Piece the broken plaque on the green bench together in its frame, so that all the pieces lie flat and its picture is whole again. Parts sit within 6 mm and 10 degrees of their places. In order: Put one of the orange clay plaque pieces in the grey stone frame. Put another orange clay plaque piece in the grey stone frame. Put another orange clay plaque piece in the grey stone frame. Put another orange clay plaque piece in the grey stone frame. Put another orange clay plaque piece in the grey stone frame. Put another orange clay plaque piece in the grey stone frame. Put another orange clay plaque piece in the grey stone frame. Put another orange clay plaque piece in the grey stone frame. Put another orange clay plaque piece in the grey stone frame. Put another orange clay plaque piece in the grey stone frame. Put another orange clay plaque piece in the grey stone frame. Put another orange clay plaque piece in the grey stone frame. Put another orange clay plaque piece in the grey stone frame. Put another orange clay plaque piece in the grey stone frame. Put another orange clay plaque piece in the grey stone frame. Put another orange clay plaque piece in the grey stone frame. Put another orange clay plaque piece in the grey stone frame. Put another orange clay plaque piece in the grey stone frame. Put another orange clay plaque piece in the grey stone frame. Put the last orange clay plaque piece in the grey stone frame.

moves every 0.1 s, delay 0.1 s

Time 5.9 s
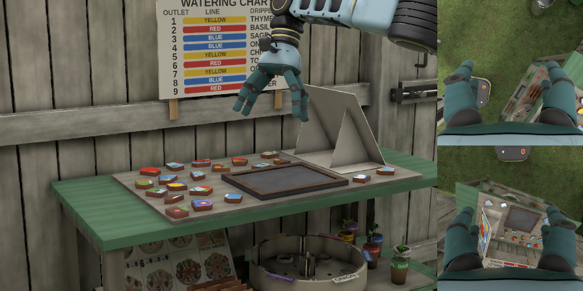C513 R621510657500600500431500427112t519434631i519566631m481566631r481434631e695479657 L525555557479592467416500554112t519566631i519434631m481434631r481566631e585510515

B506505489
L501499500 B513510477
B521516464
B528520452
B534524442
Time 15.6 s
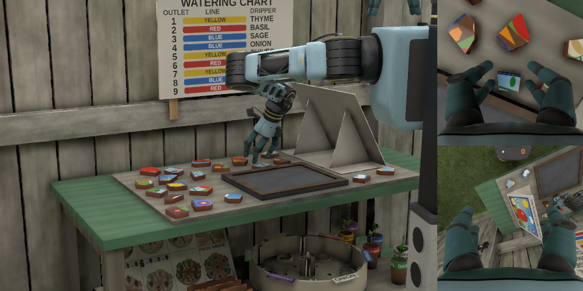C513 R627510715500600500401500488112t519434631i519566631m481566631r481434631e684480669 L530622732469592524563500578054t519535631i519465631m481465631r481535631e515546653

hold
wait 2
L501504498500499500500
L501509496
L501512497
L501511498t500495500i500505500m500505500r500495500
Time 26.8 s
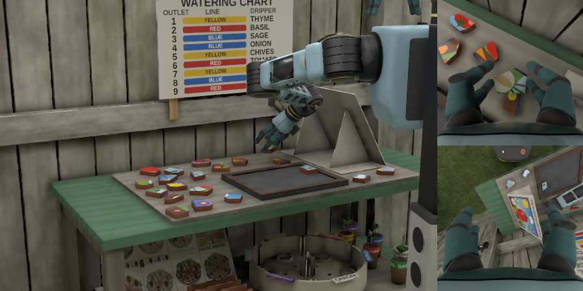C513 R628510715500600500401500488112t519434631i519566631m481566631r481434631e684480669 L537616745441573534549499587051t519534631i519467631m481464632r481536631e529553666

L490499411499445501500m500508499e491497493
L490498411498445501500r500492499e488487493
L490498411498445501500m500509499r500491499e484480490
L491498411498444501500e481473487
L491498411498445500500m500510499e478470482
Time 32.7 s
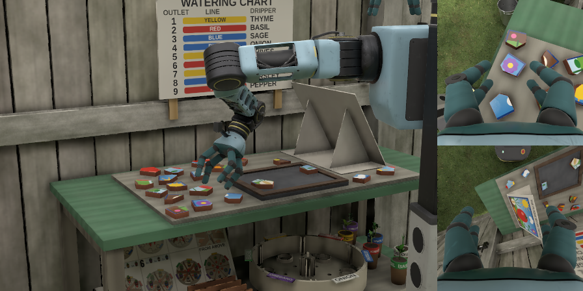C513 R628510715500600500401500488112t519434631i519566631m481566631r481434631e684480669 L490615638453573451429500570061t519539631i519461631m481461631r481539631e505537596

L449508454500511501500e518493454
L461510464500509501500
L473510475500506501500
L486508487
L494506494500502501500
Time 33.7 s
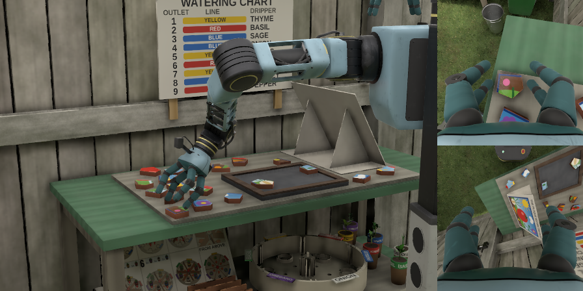C513 R628510715500600500401500488112t519434631i519566631m481566631r481434631e684480669 L470621622446573459439500579061t519539631i519461631m481461631r481539631e510535584

L501510499
L501513499500501500500
L501512500t500495500i500505500m500505500r500495500
L501508500
L501504500t500495500m500505500
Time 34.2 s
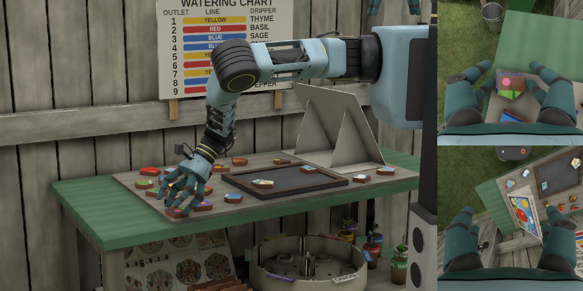C513 R627511715500600500401500488112t519434631i519566631m481566631r481434631e684480669 L470626622445573459440500580055t519535631i519464631m481464631r481536631e508536587

L501502499t500496500i500505500m500505500r500495500
Li500504499m500504499r500496499
Lt500495499i500509498m500510498r500490498
L501499499t500492498i500514497m500515497r500484497
L501497499t500492498i500514497m500516497r500483497
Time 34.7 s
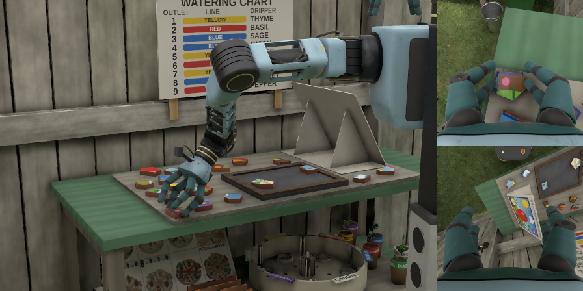C513 R628510715500600500401500488112t519434631i519566631m481566631r481434631e684480669 L470626622445573459440500580042t519530631i519471630m481467631r481533631e508536587

L501494499t500503501i500495501m500502500r500497500
L501490499m500503500
L503485500500499500500r500497500
L510482505500496500500r500496500
L520479511500492500500m500505500r500495500
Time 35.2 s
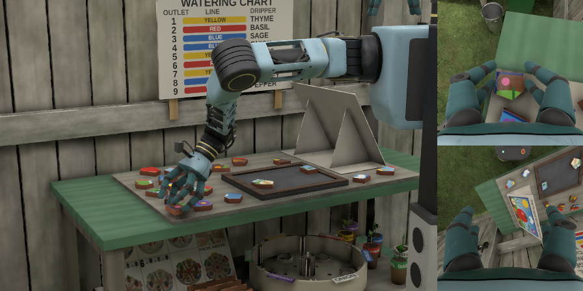C513 R628510715500600500401500488112t519434631i519566631m481566631r481434631e684480669 L471622622446573458439500579045t519531631i519470631m481466631r481534631e509535585

L539480523500484500500m500506500e492507519
L556481534500477500500r500494499e486511536
L568487541499473500500m500507500e483513553
L572493543499471500500r500493499
L573497543499470500500m500508499r500493499
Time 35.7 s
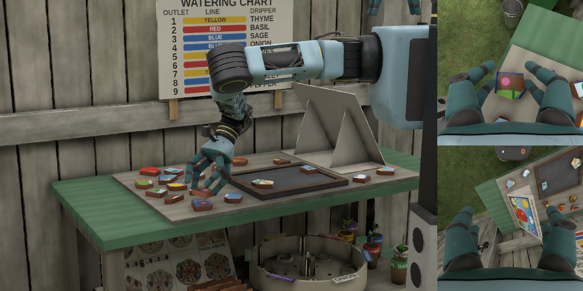C513 R628511715500600500401500488112t519434631i519566631m481566631r481434631e684480669 L494616636461573444418499557046t519531631i519469631m481467632r481534631e504539600

L573498543499470500500r500492499
L573498543500470499500
L574498543500470499500m500509498r500491499
L574499543500469499500
L574500544500469499500r500490498
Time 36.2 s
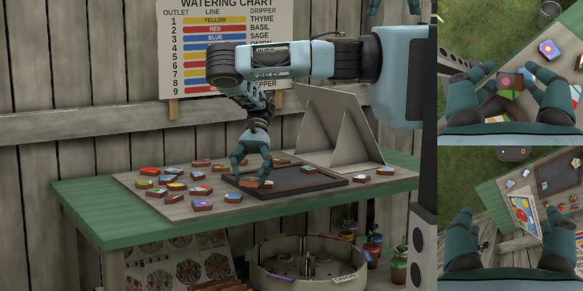C513 R628510715500600500401500488112t519434631i519566631m481566631r481434631e684480669 L522615652485573433402499521046t519531631i519469631m481467632r481534631e503539624

L574500544500469499500m500509498e517504553
L575499544501469499500m500510498r500489498e519504548
L575499544501469499500e521505544
L574499543501470499500m500511498r500489498e521506538
L569499541501472499500
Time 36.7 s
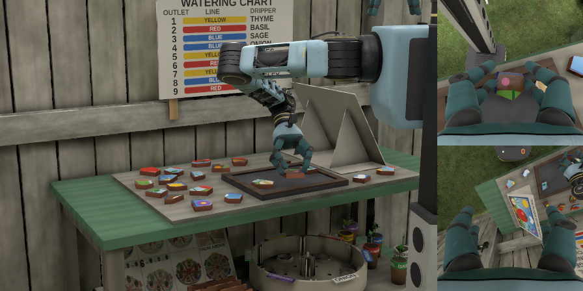C513 R628510715500600500401500488112t519434631i519566631m481566631r481434631e684480669 L554615671515573433403499477046t519531631i519469631m481467631r481533631e511541646

L562500537501474499500m500512498r500488498
L547502528501480499500
L533505519501486499500m500513498
L519507509501492500500r500487498
L509506504
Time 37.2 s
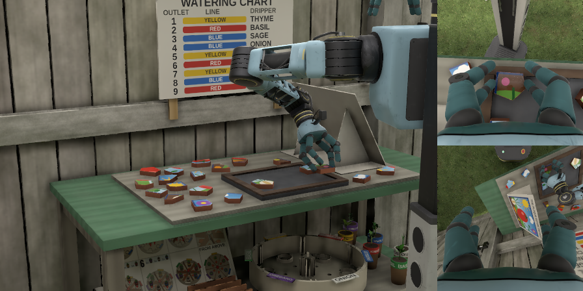C513 R628510715500600500401500488112t519434631i519566631m481566631r481434631e684480669 L577617684535573441414500449046t519531631i519469631m481467631r481533631e519544658

L503504501m500514498
Lr500486498
Lm500515498
hold
Lr500485497
Lm500515497
Lm500516497r500484497
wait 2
L500500499499499500500r500483497
L499501500m500517496
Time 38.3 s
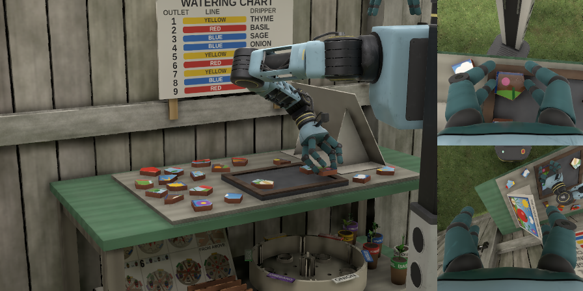C513 R628510715500600500401500488112t519434631i519566631m481566631r481434631e684480669 L577618685536573442415500447046t519531631i519469631m481467631r481533631e520545659

L499502500
L500503499r500482497
L501505499m500518496
L501507499
L502507499r500481496
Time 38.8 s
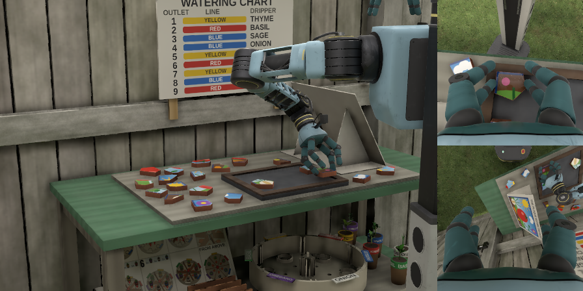C513 R628510715500600500401500488112t519434631i519566631m481566631r481434631e684480669 L577620685536573442415499447046t519531631i519469631m481468631r481533631e520546659

L502506499
L503504499r500480496
Lt500506500i500493500m500512497r500487497
L502501499t500510500i500490500m500507498r500491498
Lm500506498r500493498
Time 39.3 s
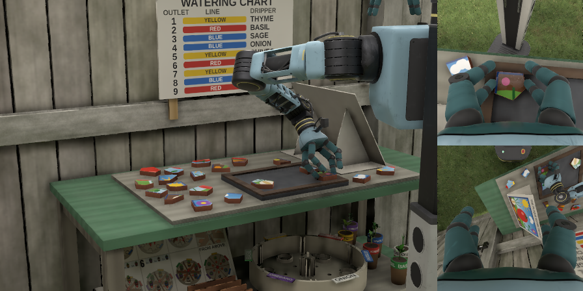C513 R628510715500600500401500488112t519434631i519566631m481566631r481434631e684480669 L577622685536573442415499447052t519534631i519466631m481467631r481533631e521547659

Lm500505499r500495499
Lm500504499r500496499
Lm500503500r500498499
Lm500501500r500499499
Lm500500501r500501500
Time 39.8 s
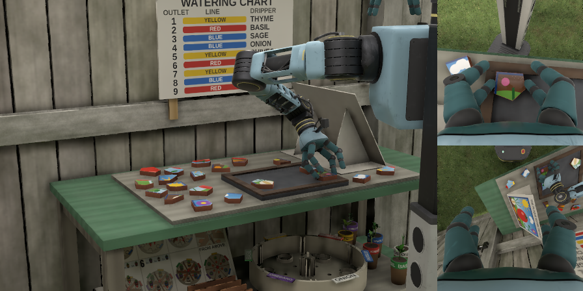C513 R628510715500600500401500488112t519434631i519566631m481566631r481434631e684480669 L578622685536573442415499447065t519541631i519459631m481466631r481534630e521547659

Lm500499500r500502500
Lm500498500r500503500
Lm500496500r500505500
Lm500495500r500505501
Lr500504501
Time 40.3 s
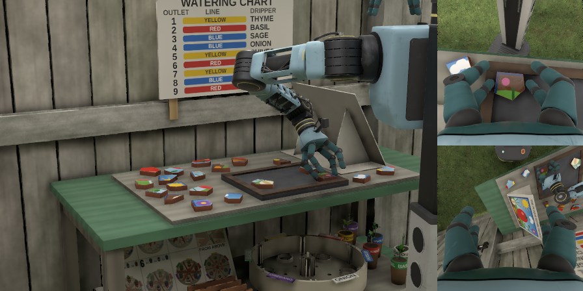C513 R628510715500600500401500488112t519434631i519566631m481566631r481434631e684480669 L578622685536573442415499447065t519541631i519459631m481463631r481538631e521547659

Lm500497500
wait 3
L501496499
L501491499
L501486499
L501483498500501501500t500495500i500506500m500505500r500495500
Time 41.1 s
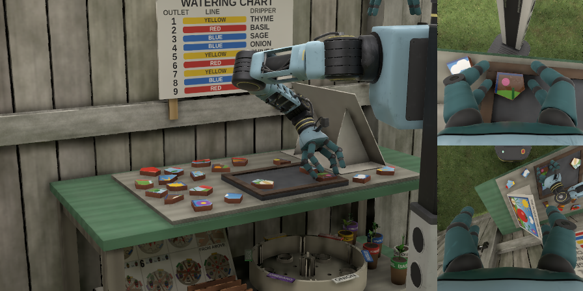C513 R628510715500600500401500488112t519434631i519566631m481566631r481434631e684480669 L578621685536573442415499447065t519541631i519459631m481459631r481541631e520546659

L503484496503506502500
L505488493506514503500t500495500m500505500
L510493487512528505500t500499500i500502500m500502500r500499500
L514497483517541506500t500495499i500507499m500507499r500493499
L517499483519549504500t500498500i500501500m500502500r500497500
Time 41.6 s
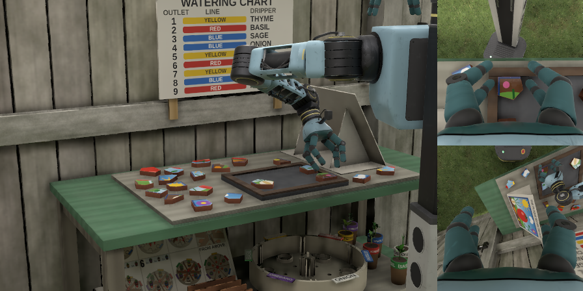C513 R627510715500600500401500488112t519434631i519566631m481566631r481434631e684480669 L579616682521579443406500466054t519536631i519465631m481464631r481536631e521542661

L518500485518552501500t500495500i500506500m500506500r500493500e520488521
L519500490514552499500t500501500i500498500m500499500r500501500
L519500494510552498500t500501500i500498500
L519500500506552498500
L519500505503553498500
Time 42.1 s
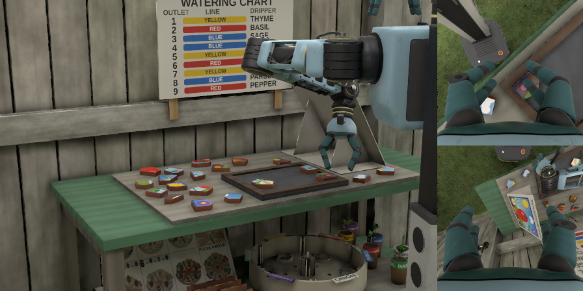C513 R628510715500600500401500488112t519434631i519566631m481566631r481434631e684480669 L585616678485591460406500534049t519533631i519467631m481467631r481533631e529538668

L519500511501553499500
L519499514500552500500
L518499517499552501500
L517499518499552502500e532491515
L517499520500553502500
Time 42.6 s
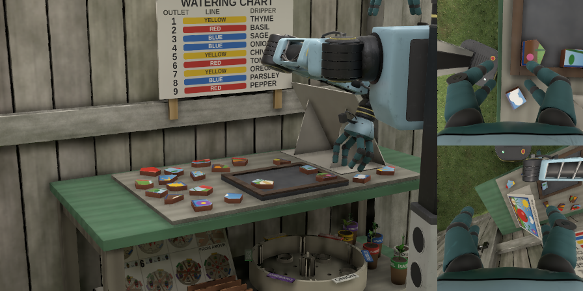C513 R628510715500600500401500488112t519434631i519566631m481566631r481434631e684480669 L592616683463592483458500591051t519533631i519466631m481466631r481534631e543537677

L516500521501552501500
L516504520501549499500
L513509518500544498500
L510511514499533497500
L506512509499523498500
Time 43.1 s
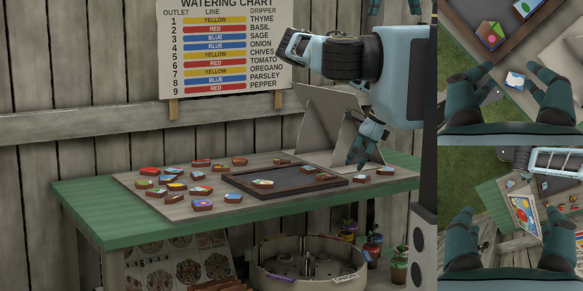C513 R628510715500600500401500488112t519434631i519566631m481566631r481434631e684480669 L599618692461591513532500595051t519533631i519466631m481466631r481534631e553534680

L503510504500512498500
L502507501
L501504499
hold
hold
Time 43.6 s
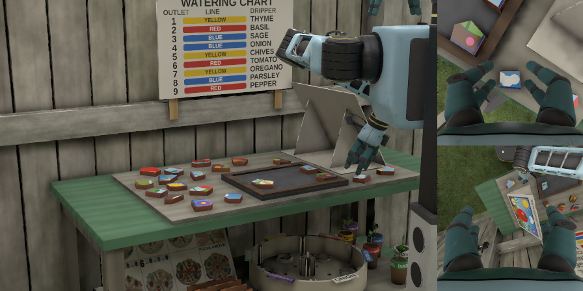C513 R628510715500600500401500488112t519434631i519566631m481566631r481434631e684480669 L601622695466592519551500586051t519533631i519466631m481466631r481534631e553535681

hold
hold
hold
L499500500
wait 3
L499505499
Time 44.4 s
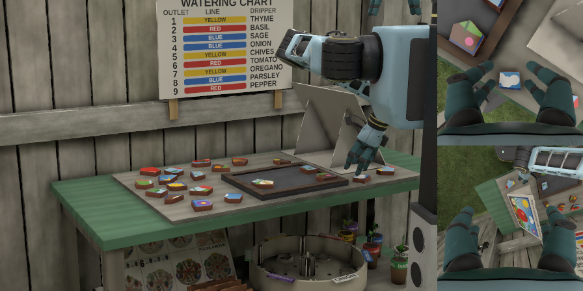C513 R628510715500600500401500488112t519434631i519566631m481566631r481434631e684480669 L601622695466592520550500586051t519533631i519466631m481466631r481534631e553535680

L499510499
L499513499500501500500
L500512499t500495500i500505500m500505500r500495500
L500509499
L500505499t500495500r500495500
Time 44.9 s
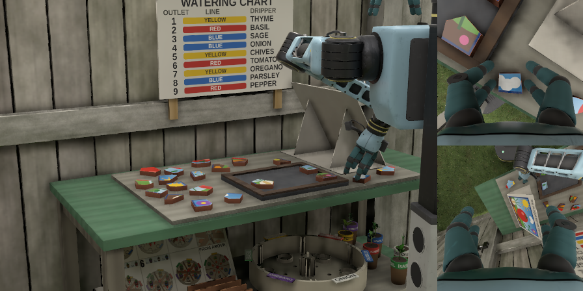C513 R628510715500600500401500488112t519434631i519566631m481566631r481434631e684480669 L601626695466592520551500586047t519531631i519468631m481468631r481532631e553537681

L500502499t500496500i500504500m500505500r500495500
Lt500499500i500501500m500502500r500498500
Lt500497499i500506499m500507499r500493499
Lt500493498i500512498m500513497r500487497
L500498499t500491498i500515497m500517496r500483496
L500495499i500511497m500516496
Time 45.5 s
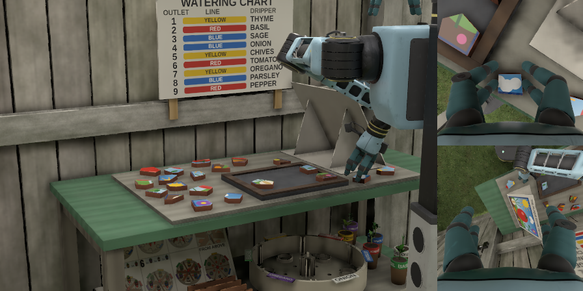C513 R628510715500600500401500488112t519434631i519566631m481566631r481434631e684480669 L600627695466592520551500586028t519523630i519479630m481472631r481528631e553538681

L500490499t500505502i500493502m500502500r500498500
L500486499500499500500r500497500
L495482499500493500500m500503501
L487480498500486500500m500504500
L474479497500472500500m500505500r500495499e481488493
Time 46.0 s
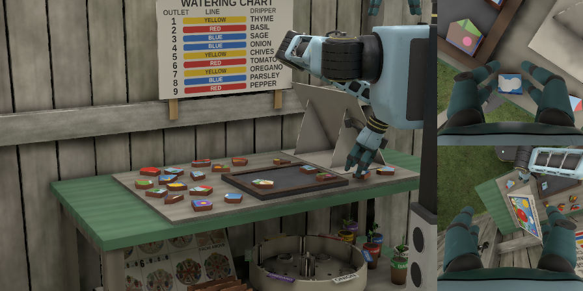C513 R628510715500600500401500488112t519434631i519566631m481566631r481434631e684480669 L600622695466592518547500588034t519526631i519475631m481471632r481529632e551535680

L462481496500459500500m500506499r500494499e473491489
L455487496500451501500m500506499
L453494496500448501500m500507499r500493499
L453498497499447501500
L454500498499446501500r500493499
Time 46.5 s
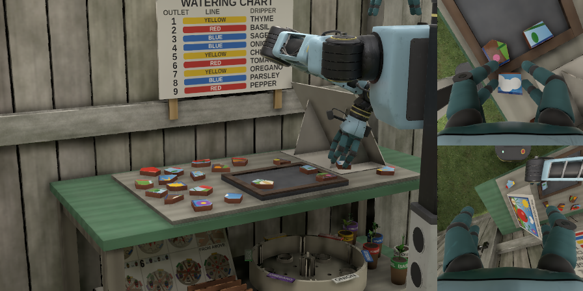C513 R628510715500600500401500488112t519434631i519566631m481566631r481434631e684480669 L583616694462592495487500599035t519526631i519474631m481472632r481528632e537533674

L455499499500446501500m500508498r500492499
L456499501500447501500
L457499502500448500500m500509498r500491498
L458500504500448500500m500509498
L459500507500448501500
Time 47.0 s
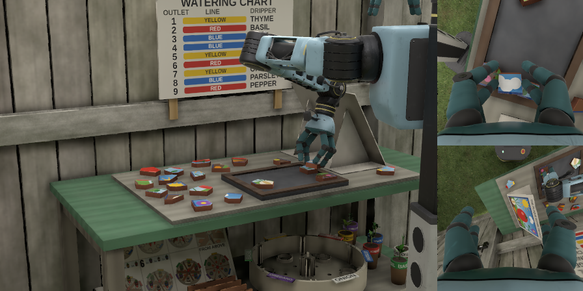C513 R628510715500600500401500488112t519434631i519566631m481566631r481434631e684480669 L565616694475592470424500565035t519526631i519474631m481472632r481528632e525535665

L459499510500447501500m500510498r500490498e482501481
L460499513500447501500
L462499515500448500500m500510497r500489497
L465499517500452500500m500511497
L470499517500457500500
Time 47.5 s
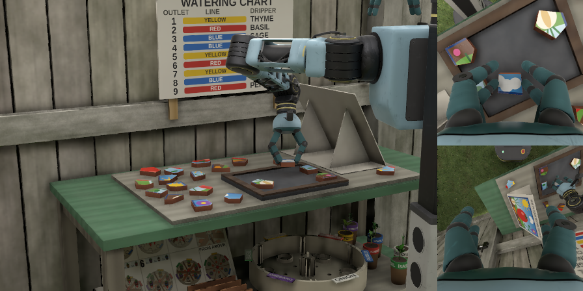C513 R628510715500600500401500488112t519434631i519566631m481566631r481434631e684480669 L548617699504592461400500492035t519526631i519474631m481472632r481528632e517536656

L478502514500467501500m500512497r500488497
L485505510501477501500
L493507505501488501500
L498506502m500513497r500487497
hold
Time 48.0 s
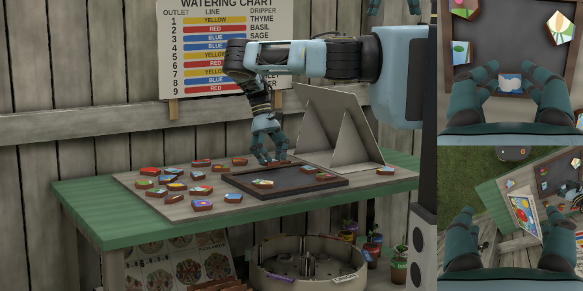C513 R627510715500600500401500488112t519434631i519566631m481566631r481434631e684480669 L539618705521592466415500447035t519526631i519474631m481472631r481528631e515538653

hold
Lm500514497r500486497
hold
Lm500515496r500486496
Lr500485496
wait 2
Lm500516496r500484496
hold
L502499499m500517496
hold
Lr500483496
Lm500517495
Lm500518495
Lr500482495
hold
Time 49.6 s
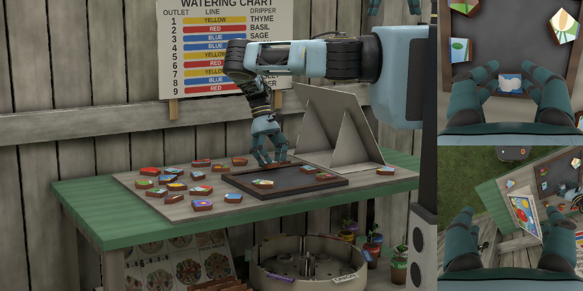C513 R627510715500600500401500488112t519434631i519566631m481566631r481434631e684480669 L539619705521592467416500446035t519526631i519474631m481473631r481528631e515539653

L502499498m500519495
L503499497501500500500r500481495
L504500496
L503500496502499501500
L502501497m500520494r500480494
L501502498
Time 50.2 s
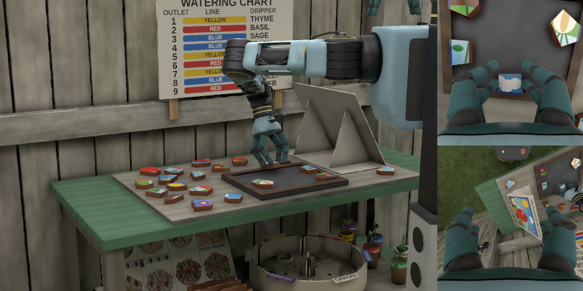C513 R628510715500600500401500488112t519434631i519566631m481566631r481434631e684480669 L540620704521593469416501446035t519526631i519474631m481473631r481528631e514539652

L501505499
L501507499r500479494
L501509500m500521494
L501509500
L501507500
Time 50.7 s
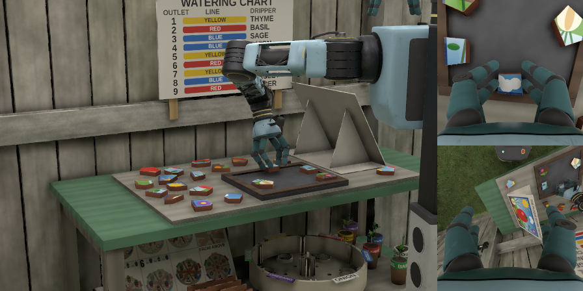C513 R628510715500600500401500488112t519434631i519566631m481566631r481434631e684480669 L540623704521593469416500446035t519526631i519474631m481473631r481527631e514539652

L501504500t500506500i500494500m500515495r500484495
Lt500510500i500490500m500510496r500489496
L501500499m500509497r500491497
Lm500508497r500493497
Lm500506498r500494498
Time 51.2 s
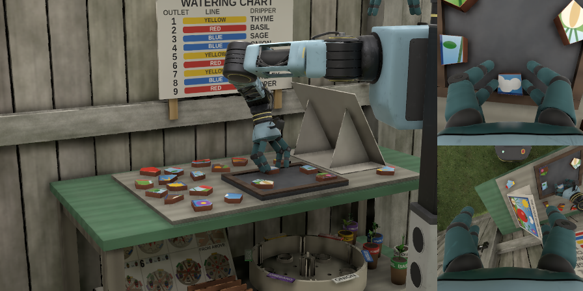C513 R628510715500600500401500488112t519434631i519566631m481566631r481434631e684480669 L540624704521593469416500446054t519535631i519465631m481472630r481528630e515540653

Lm500505499r500495498
Lm500503499r500496499
Lm500502500r500498499
Lm500501500r500499500
Lm500499500r500501500
Lm500498500r500502500
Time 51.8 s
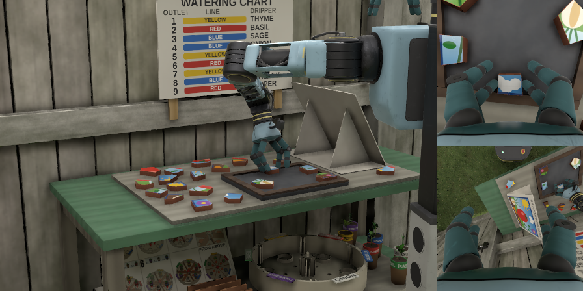C513 R628510715500600500401500488112t519434631i519566631m481566631r481434631e684480669 L540624704521593469416500446055t519536631i519465631m481471630r481529630e515540653

Lm500497500r500503500
Lm500496501r500504501
Lm500495501r500505501
hold
hold
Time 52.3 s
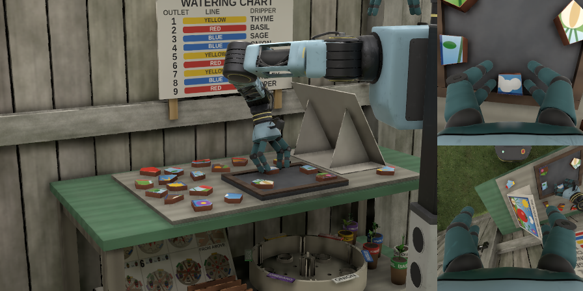C513 R628510715500600500401500488112t519434631i519566631m481566631r481434631e684480669 L540624704521593469416500446055t519536631i519465631m481466631r481534631e515540653

hold
L501495499r500501500
L501491499
L501486499
L500482498500501500500i500501500m500501500r500499500
L494482493500506500500t500496499i500506499m500506499r500494499
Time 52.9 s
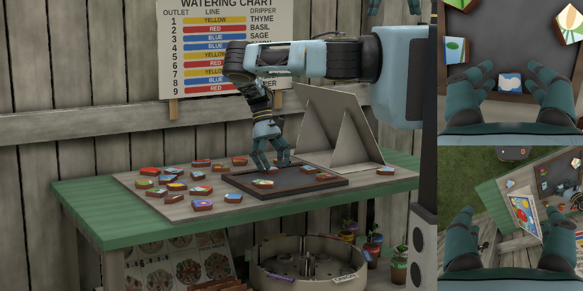C513 R627510715500600500401500488112t519434631i519566631m481566631r481434631e684480669 L540622704520593469416500446055t519536631i519465631m481465631r481535631e514539652

L485484486500513500500t500497500i500503500m500503500r500497500
L469490474499526500500t500495499i500506499m500506499r500494499
L454495462499537500500t500499500i500499500m500499500r500500501
L445498455499544500500
L442499453499547500500i500498501
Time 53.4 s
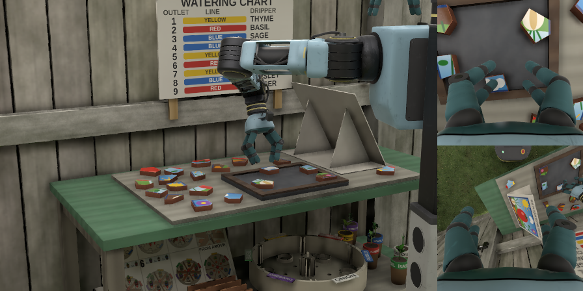C513 R628511715500600500401500488112t519434631i519566631m481566631r481434631e684480669 L528617695510593464403501476046t519531631i519469630m481469631r481531631e509537642

L441499453499548501500r500501500
L441499454499549501500t500501500
L441499454499549501500
L441499454499548502500
L442499455499548502500
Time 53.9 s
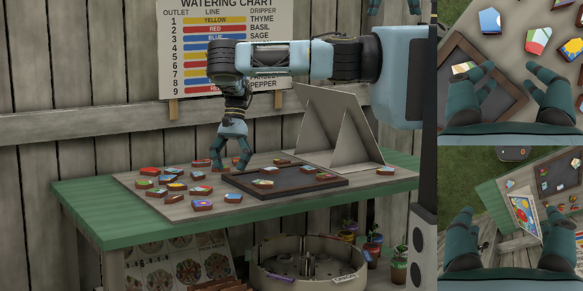C513 R628510715500600500401500488112t519434631i519566631m481566631r481434631e684480669 L504617678487593466408501539049t519533631i519467631m481467631r481532631e503537626

L442499456499548502500
L443499457499548502500e509508435
L444500457499548502500e515510433
L448504459500545502500
L454508463500541502500
